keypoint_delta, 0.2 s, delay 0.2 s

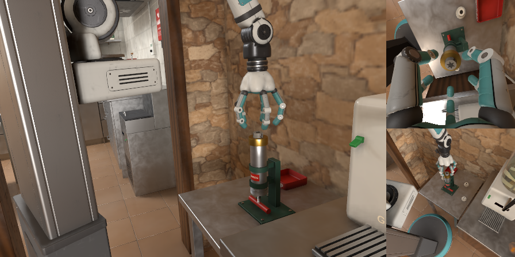R 182 196 799, 0 100 0, 68 0 -73, 85, tips 0 -52 147, 47 -15 146, 30 40 146, -30 41 146, -47 -15 146. Base. Camera 1224, -2 25 97, 100 8 0

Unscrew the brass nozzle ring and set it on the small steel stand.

R498528502575501531428499465t500500500i501499500m501501500r499501500l499499500 B500500500
